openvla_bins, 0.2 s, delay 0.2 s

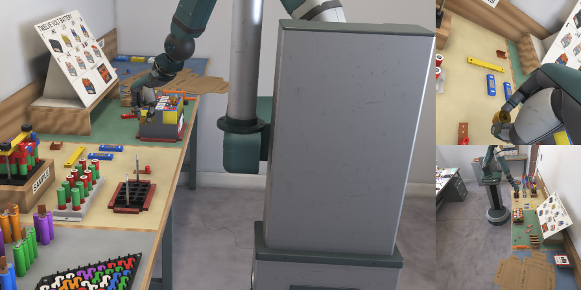R -200 -76 1348, -4 93 37, -79 -25 56, 7, tips 15 31 124, 15 62 125, 7 45 63. Base. Camera 1431, 4 -93 -37

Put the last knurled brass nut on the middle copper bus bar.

136 125 138 128 134 132 0 128 128 128 128 128 128 128 128 128 128 128 128
